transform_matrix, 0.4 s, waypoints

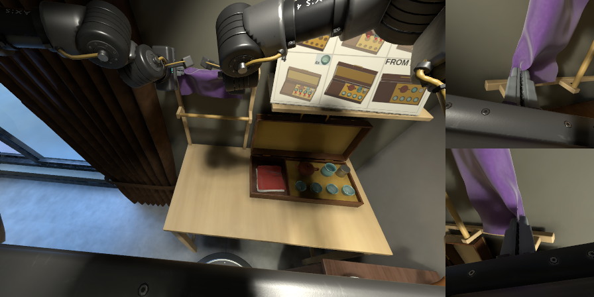R 662 2 483, 88 2 -47, 47 -1 88, 2. L 665 193 484, 88 -12 -46, -47 1 -88, 3. Base. Head 5 52. Camera 125 6 758, 62 5 -78, 8 -100 0
right matrix: -0.019 0.469 0.883 0.662 1.000 -0.007 0.025 0.002 0.018 0.883 -0.468 0.483; gripper: 0.002
left matrix: -0.114 -0.467 0.877 0.665 -0.992 0.010 -0.124 0.193 0.049 -0.884 -0.464 0.484; gripper: 0.003
base: 0.000 0.000 0.000
head: 0.079 0.899

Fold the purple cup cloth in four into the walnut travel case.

right matrix: -0.023 0.477 0.879 0.659 1.000 -0.008 0.030 0.002 0.021 0.879 -0.477 0.484; gripper: 0.004
left matrix: -0.114 -0.476 0.872 0.663 -0.992 0.010 -0.124 0.194 0.051 -0.879 -0.474 0.484; gripper: 0.005
head: 0.078 0.898
